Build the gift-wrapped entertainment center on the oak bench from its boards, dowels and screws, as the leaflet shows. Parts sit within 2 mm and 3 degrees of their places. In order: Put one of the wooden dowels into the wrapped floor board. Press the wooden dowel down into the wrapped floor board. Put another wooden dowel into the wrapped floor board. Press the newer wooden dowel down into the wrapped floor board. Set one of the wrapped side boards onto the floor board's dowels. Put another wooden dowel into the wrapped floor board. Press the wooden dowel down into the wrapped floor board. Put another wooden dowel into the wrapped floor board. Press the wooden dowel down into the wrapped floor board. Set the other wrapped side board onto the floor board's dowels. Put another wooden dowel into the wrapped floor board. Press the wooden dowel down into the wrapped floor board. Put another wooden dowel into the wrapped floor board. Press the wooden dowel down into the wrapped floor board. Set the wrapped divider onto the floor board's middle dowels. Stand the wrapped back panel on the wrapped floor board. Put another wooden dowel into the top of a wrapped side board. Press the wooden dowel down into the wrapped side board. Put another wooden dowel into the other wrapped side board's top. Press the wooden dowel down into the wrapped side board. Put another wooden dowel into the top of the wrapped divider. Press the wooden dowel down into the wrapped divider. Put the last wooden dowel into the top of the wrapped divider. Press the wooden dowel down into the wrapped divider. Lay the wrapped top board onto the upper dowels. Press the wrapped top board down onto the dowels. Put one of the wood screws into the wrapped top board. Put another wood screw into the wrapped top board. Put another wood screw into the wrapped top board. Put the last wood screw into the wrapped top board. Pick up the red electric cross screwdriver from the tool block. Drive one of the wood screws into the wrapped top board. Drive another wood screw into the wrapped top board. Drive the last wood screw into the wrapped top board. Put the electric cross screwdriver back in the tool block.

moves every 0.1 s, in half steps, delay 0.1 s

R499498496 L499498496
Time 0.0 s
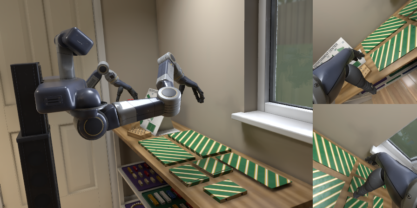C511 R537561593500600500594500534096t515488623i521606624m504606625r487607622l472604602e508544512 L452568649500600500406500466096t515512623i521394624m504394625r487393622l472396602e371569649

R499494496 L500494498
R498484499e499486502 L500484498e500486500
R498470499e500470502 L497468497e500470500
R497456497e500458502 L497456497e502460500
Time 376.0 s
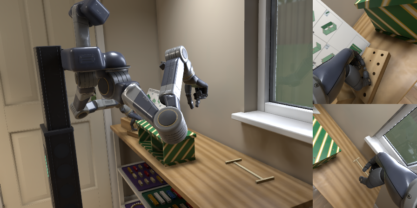C511 R536554536500600500573500568007t515531625i515562625m506544574r490540566l479539560e507553459 L462629703500600500400500494008t518470606i518436608m506457574r490459566l478461559e382575650

Lt500496500i500505500
Li500505500
Li501505500
Lt500499500i501505500
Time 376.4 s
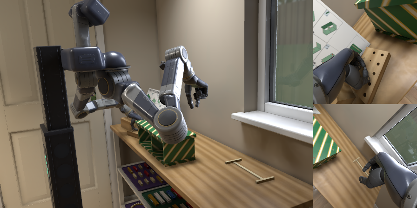C511 R536554536500600500573500568007t515531625i515562625m506544574r490540566l479539560e507553459 L462629703500600500400500494000t518465606i518442608m506457574r490459566l478461559e382575650

Lt500498500i501505499
Lt500497500i500500499
Lt500499499i500502498
Lt500498498i500504498m500500497r500500497l501500498
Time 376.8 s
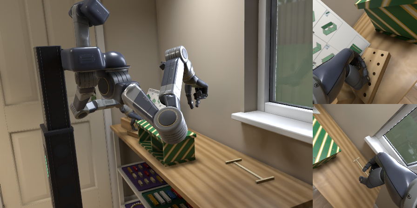C511 R536554536500600500573500568007t515531625i515562625m506544574r490540566l479539560e507553459 L462629703500600500400500494000t518464606i519445608m506457574r490459566l478461559e382575650

hold
Lt501497499m500500497r500500497l501499497
Lm500500497r500500497
Lm500500497l500500498
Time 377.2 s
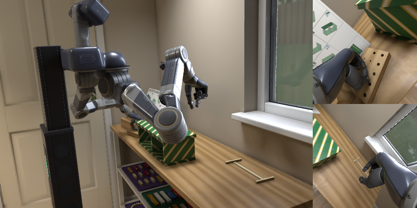C511 R536554536500600500573500568007t515531625i515562625m506544574r490540566l479539560e507553459 L462629703500600500400500494000t517464605i519447607m506457571r490459563l479460557e382575650

Lm500500497r500500497l500500498
L498498500m500500497l500500498
L498492500
L498484499m500499498r500499498l500499498
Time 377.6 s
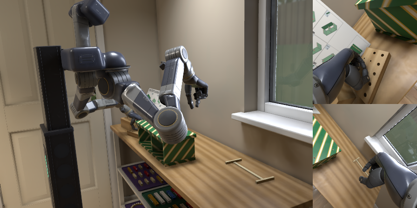C511 R536554536500600500573500568007t515531625i515562625m506544574r490540566l479539560e507553459 L462629703500600500400500494000t518463606i519447608m506457567r490460560l479460554e382575650

L498478499500500500500
L498474499
L500466498t500497498m500500499r500499499
L507450488e491482513
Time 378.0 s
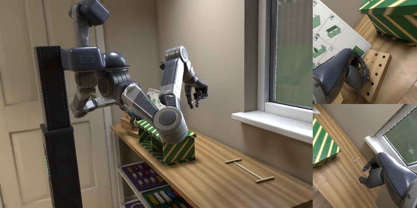C511 R536554536500600500573500568007t515531625i515562625m506544574r490540566l479539560e507553459 L462624703500600500400500494000t518463606i519447608m506456565r490459558l478459552e381574651

L519424469e487476515
L530412452e489476515
L534414445e495478515
L537422440e502482518
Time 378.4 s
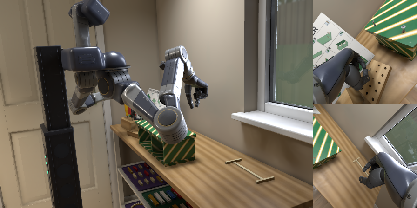C511 R536554536500600500573500568007t515531625i515562625m506544574r490540566l479539560e508553459 L467608696500600501400500494000t518463606i519447608m506456564r490458557l478459552e378569653

L540428435e509482520
L543434428e513482522
L542440426500498498500e520482524
L545448421e526484525
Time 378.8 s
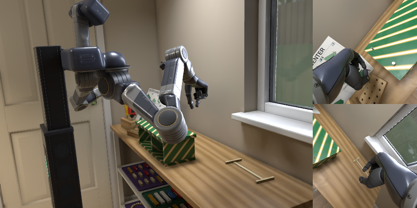C511 R536554536500600500573500568007t515531625i515562625m506544574r490540566l479539560e508553459 L476592681500600501400500494000t518463606i519447608m506456564r490458557l478459552e380565658

L547454419
L548462417
L550470414
L551476412e562484528
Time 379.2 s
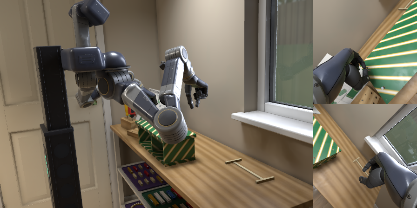C511 R536554536500600500573500568007t515531625i515562625m506544574r490540566l479539560e508553459 L487583664501600501400501493000t518463606i519447608m506456564r490458557l478459552e387562663

L551482410e570484527
L551490410e576488519
L551494410e583492513
L551498410e590494505
